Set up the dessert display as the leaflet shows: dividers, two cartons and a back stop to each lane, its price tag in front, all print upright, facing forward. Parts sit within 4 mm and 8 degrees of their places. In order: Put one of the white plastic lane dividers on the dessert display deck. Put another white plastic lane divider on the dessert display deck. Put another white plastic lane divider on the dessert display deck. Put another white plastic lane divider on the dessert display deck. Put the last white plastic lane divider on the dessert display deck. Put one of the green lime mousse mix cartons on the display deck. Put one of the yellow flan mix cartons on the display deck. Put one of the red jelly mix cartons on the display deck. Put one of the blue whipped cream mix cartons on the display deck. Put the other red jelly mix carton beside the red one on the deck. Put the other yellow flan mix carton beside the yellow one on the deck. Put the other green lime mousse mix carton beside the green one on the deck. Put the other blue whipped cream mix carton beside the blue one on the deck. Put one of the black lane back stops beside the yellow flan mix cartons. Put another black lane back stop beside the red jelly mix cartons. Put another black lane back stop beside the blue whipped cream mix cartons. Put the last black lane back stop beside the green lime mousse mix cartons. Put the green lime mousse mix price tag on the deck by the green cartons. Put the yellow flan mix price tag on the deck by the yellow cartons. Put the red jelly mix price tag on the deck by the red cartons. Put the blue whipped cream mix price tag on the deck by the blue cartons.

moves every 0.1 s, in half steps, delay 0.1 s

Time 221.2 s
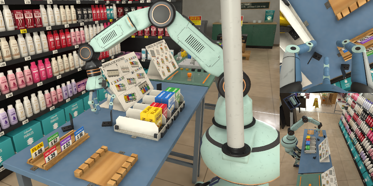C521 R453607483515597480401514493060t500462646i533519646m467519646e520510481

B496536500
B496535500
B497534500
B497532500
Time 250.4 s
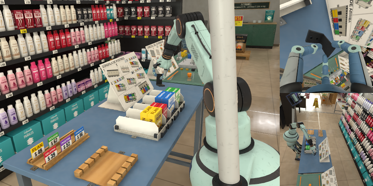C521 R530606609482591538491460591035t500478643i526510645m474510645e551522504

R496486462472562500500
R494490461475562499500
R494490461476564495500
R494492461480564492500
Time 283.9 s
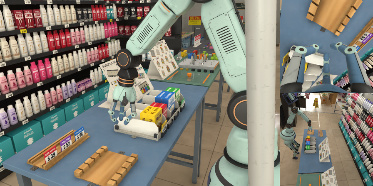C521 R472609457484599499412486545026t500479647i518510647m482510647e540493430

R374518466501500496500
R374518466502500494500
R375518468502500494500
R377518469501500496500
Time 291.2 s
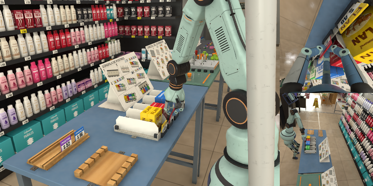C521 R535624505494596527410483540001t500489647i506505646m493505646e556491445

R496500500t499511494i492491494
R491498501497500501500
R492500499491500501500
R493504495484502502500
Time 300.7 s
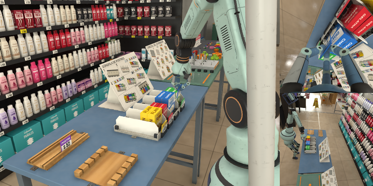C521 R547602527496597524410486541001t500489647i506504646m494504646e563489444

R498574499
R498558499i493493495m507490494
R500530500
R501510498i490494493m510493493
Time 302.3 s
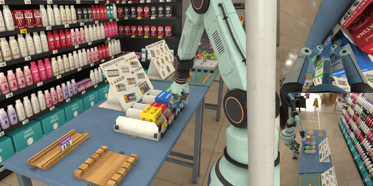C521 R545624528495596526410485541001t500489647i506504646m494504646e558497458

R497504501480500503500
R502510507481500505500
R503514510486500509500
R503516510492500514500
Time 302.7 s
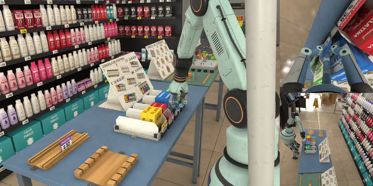C521 R544625528493599514410487542001t500489647i506505646m494504646e559500461

R502514507497500518500
R500514504501500520500
R501508503503500514500
R501502503502500505500
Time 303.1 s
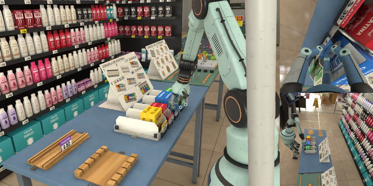C521 R544629529480597511413477543001t500489647i506505646m494505646e562502466

R500500500
hold
hold
hold
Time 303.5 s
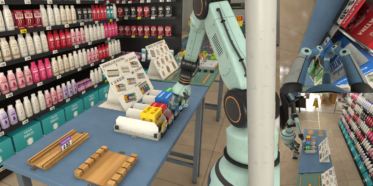C521 R544629529479597512413476543002t500489647i506505646m494505646e562502466

Ri491493494m510493494
Rt500506497i494495496m506495496
Rt500500499i502499499m499499499
Rt500496499i506502500m494502500
Rt500496500i507502501m493502501
Rt500496500i507502501m493502501
R500496500t500498501i504501501
R505480498i501501500m499501500
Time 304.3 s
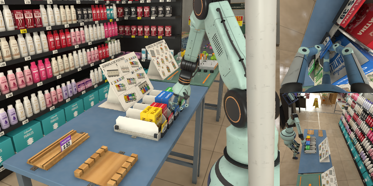C521 R544629529479597512413475543014t500484646i513507647m487507647e562502466

R510458495t500495500i505503500m495503500
R516440493t500483500i515509500m485509500
R519426490t500474500i523513500m477513500
R526404489
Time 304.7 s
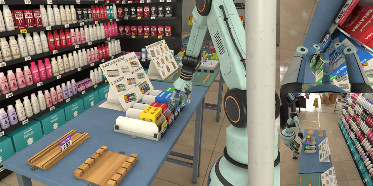C521 R546619528478597512413475542035t500473647i522512647m478513647e565496458

R531390486
R527406487
R518432492
R510466497
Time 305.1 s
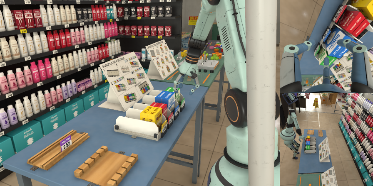C521 R552598525478597512413475542069t500457647i537521647m463521647e568489445

hold
hold
hold
hold
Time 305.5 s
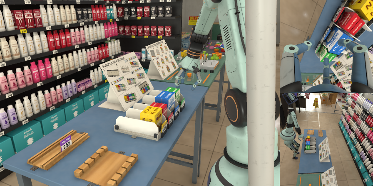C521 R553595525478597512413475542070t500457647i537521647m463521647e568489444

hold
hold
hold
hold
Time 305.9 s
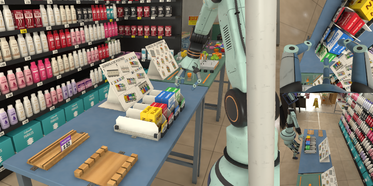C521 R553596525478597512413475542070t500457647i537521647m463521647e568489444

hold
hold
hold
hold
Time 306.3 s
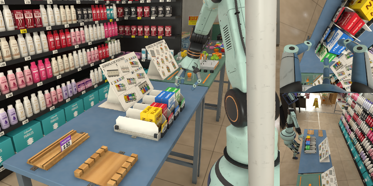C521 R553596525478597512413475542070t500457647i537521647m463521647e568489444

done
